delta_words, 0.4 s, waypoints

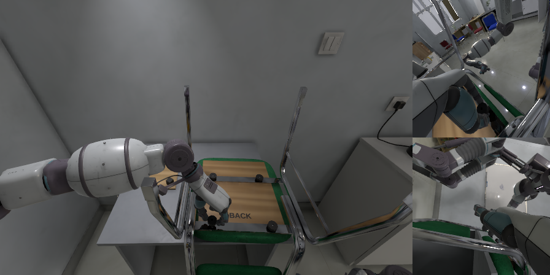R 320 703 213, -69 37 62, -72 -33 -61, 0, tips 83 118 98, 33 101 130, 7 105 137. L 20 544 306, -1 100 -1, -94 0 34, 13, tips 22 -35 153, 23 -81 154, 9 -55 79. Base. Head 0 35. Camera 1399, 0 58 81, 100 0 0

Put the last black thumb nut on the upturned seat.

R right 0t501500500i500500500m500500500 L down 4 tipaway 0 close 13t501485496i502515496m500500500 B500500500
